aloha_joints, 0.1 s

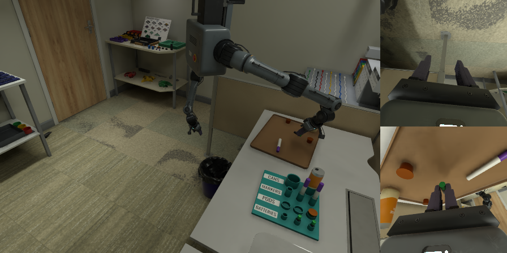R joints 73 54 -98 58 -67 32 -2, 498 -414 802, -7 49 -87, -99 -14 1, 13. L joints 8 19 -125 58 34 -61 131, 69 223 441, 42 28 -87, -56 83 0, 60. Torso joints 404. Base. Camera -517 -1295 1581, 27 79 -56, 96 -29 4
[0.133, 0.338, -2.179, 1.005, 0.597, -1.071, 2.282, 0.64, 1.268, 0.936, -1.714, 1.015, -1.174, 0.564, -0.040, 0.14, 0.404, 0.000, 0.000, 0.000]

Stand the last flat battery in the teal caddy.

[0.129, 0.335, -2.177, 0.998, 0.594, -1.068, 2.285, 0.64, 1.353, 1.097, -1.729, 1.264, -1.206, 0.390, 0.065, 0.09, 0.406, 0.000, 0.000, 0.000]
